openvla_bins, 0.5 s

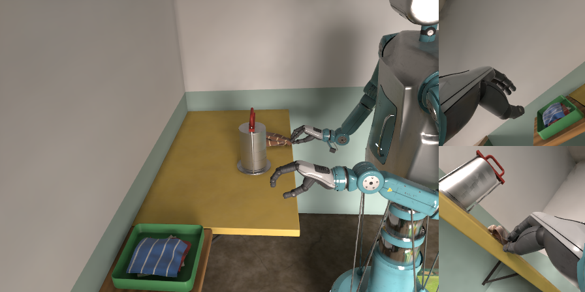R 358 -27 1750, -76 45 47, -61 -74 -27, 0, tips 15 38 126, 22 53 126, 4 51 126. L 168 114 990, -73 56 38, 67 67 32, 40, tips 15 -19 124, 21 -74 125, 4 -75 125. Base. Camera 865, -8 -87 -48

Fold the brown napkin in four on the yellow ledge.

127 124 126 128 128 128 0 129 132 126 128 125 127 128 127 127 128 128 128 128 128 128 107 128 128 128 128 128 128 128 128 128 128 128 128
